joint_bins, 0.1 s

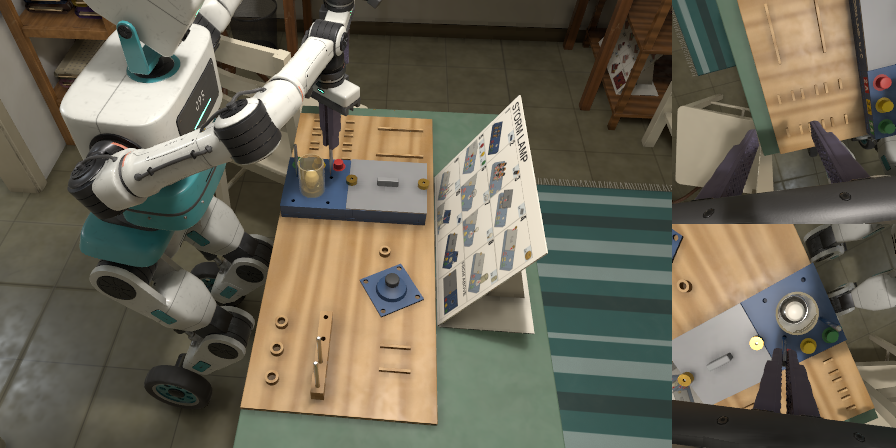R joints 117 -3 -98 80 -61 86 21, 393 89 167, 0 0 -100, -86 51 0, 6. L joints 132 69 -110 115 111 -101 45, 371 330 188, 0 0 -100, 0 -100 0, 71. Torso joints 255. Base. Camera 604 -866 1049, -13 63 -77, 98 19 -2

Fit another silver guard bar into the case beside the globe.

127 128 127 129 127 127 128 1 128 128 128 128 128 128 128 141 128 128 128 128
